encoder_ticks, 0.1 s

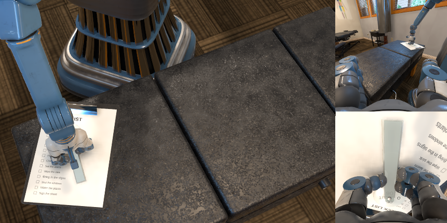R joints 94 57 24 82 134 -30 -85, 126 -652 18, 0 0 -100, -78 -63 0, 15, tips 0 -19 107, 15 20 110, -15 17 109. L joints 32 65 15 95 48 66 -61, 446 55 222, -5 -100 -7, -100 4 3, 115, tips 0 72 116, 15 -71 117, -15 -71 117. Torso joints 31. Camera 511 -1006 1108, -14 46 -88, 94 33 2
3122,2698,2319,2980,3569,1702,1078,15,0,-19,107,15,20,110,-15,17,109,2413,2793,2217,3134,2597,2804,1351,115,0,72,116,15,-71,117,-15,-71,117,31

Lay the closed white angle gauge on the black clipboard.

3120,2698,2317,2980,3568,1702,1080,20,0,-22,107,15,23,110,-15,21,109,2413,2793,2217,3134,2597,2804,1351,115,0,72,116,15,-71,117,-15,-71,117,31
